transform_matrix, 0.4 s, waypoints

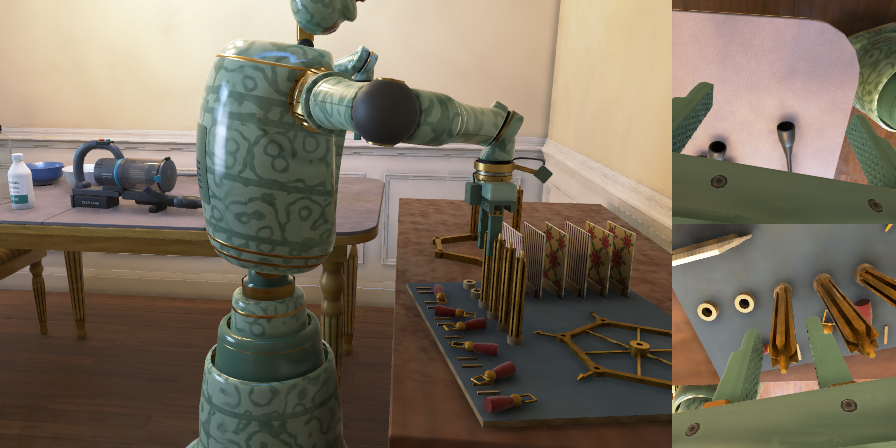R 343 -412 127, 0 0 -100, -16 -99 0, 36. L 341 392 241, 1 0 -100, -50 -87 0, 110. Base. Camera -174 -1359 435, 23 94 -25, 97 -24 1
right matrix: 0.987 -0.159 -0.003 0.343 -0.159 -0.987 -0.003 -0.412 -0.003 0.003 -1.000 0.127; gripper: 0.036
left matrix: 0.867 -0.499 0.008 0.341 -0.499 -0.867 -0.005 0.392 0.009 0.000 -1.000 0.241; gripper: 0.110
base: 0.000 0.000 0.000

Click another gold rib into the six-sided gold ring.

right matrix: 0.987 -0.160 -0.003 0.343 -0.160 -0.987 -0.003 -0.412 -0.002 0.003 -1.000 0.127; gripper: 0.000
